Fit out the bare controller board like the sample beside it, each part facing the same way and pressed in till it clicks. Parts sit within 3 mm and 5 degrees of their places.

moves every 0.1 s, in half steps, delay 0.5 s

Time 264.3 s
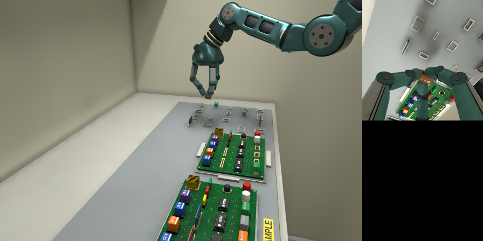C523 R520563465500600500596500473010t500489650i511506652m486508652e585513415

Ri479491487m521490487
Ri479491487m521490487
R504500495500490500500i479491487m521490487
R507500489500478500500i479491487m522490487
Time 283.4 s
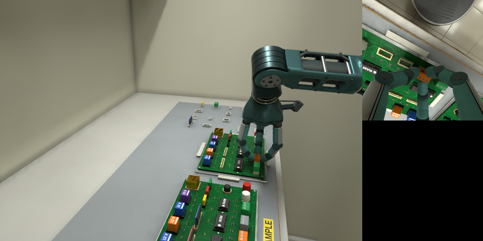C523 R547586399500600500473500404012t500486652i512507652m487508652e608525381

R502506499t500515492i479488486m521488486
R502514499i478487484m522487485
R501518497t500516491
R502522496
R502526496
R504530495
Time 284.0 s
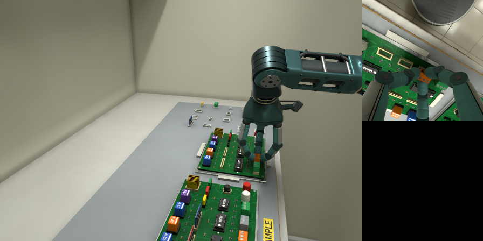C523 R547586399500600500473500404011t500487651i512507652m487508652e608525381

R504528495
hold
R502518496
R502508496
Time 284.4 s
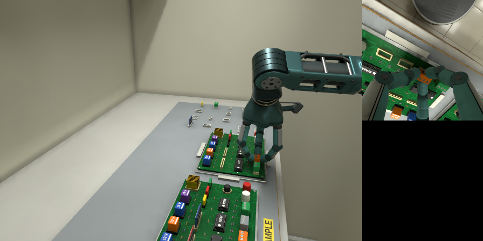C523 R547587400499600500473500404011t500487651i511507651m487507651e608525381

R501500497
R501494497
R501494497
R501494497
hold
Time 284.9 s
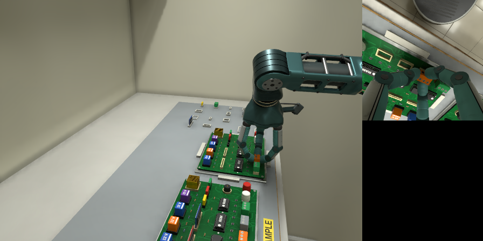C523 R547587400499600500473500404011t500487650i511507650m487507650e608525381

hold
Rt500512494i483490490m517490490
Rt500504498i494496497m506496497
Rt500499500i501500500m499500500
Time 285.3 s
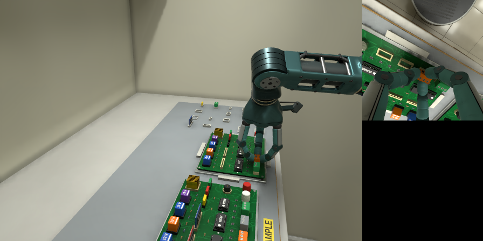C523 R547586399500600499473500404011t500487651i512507651m487508651e608525381

Rt500499500
Rt500499499i501501499m499501499
R500498500t500498499i501501499m499501499
hold
Rt500499500
R500498500
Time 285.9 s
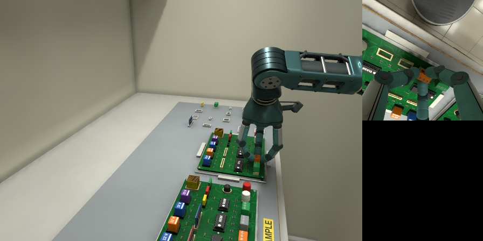C523 R547586399500600500473500404015t500485651i513508652m485509652e608525381

R499480503t500499501i501501501
R502464511t500498501i502501501m499500501
R504464542t500497501i503502501
R510476575502500499500
R513484600t500498501m499500501
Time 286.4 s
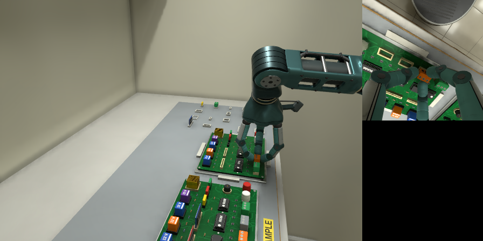C523 R547586399500600500473500404018t500483651i514508651m484509651e608525381

R512490607
R512492609
R512494609
R513496608
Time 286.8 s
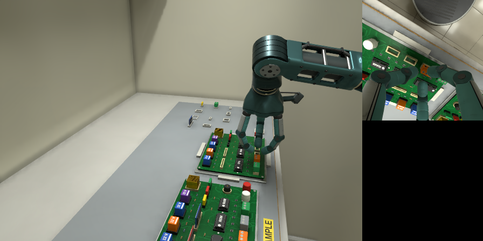C523 R548580405500600499473499404022t500481652i516509652m483510652e609525382

R511498608
R512500607
R511500608
R511500608
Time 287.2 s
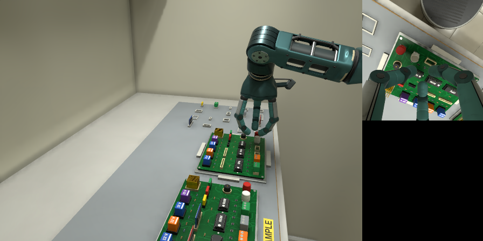C523 R550577426500600500473500404024t500480652i517510652m482510653e607524387

R512500609
R513502608
R512504607
R512504598
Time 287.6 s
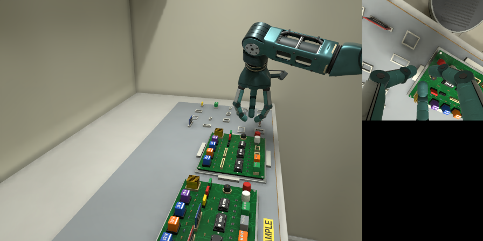C523 R553577449500600500473500404024t500480652i517510652m482510653e601522395

R510506587
R507508566
R503508545
R502506522
